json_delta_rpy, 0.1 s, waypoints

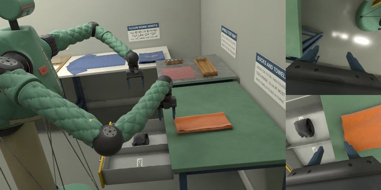R 766 -33 897, -1 0 -100, 100 3 -1, 66. L 587 389 929, 0 0 -100, -100 -1 0, 90. Base. Camera 709 -1234 1617, -5 90 -43, 99 0 -11

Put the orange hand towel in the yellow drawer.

{"right": {"position": {"x": 33.7, "y": 3.0, "z": -2.7}, "rotation": {"roll": 0.0, "pitch": -0.4, "yaw": 0.0}}, "left": {"position": {"x": -0.5, "y": 17.1, "z": 3.9}, "rotation": {"roll": 0.4, "pitch": 0.3, "yaw": -0.2}}, "base": {"forward": -0.5, "left": -0.2, "turn_left": 0.0}}
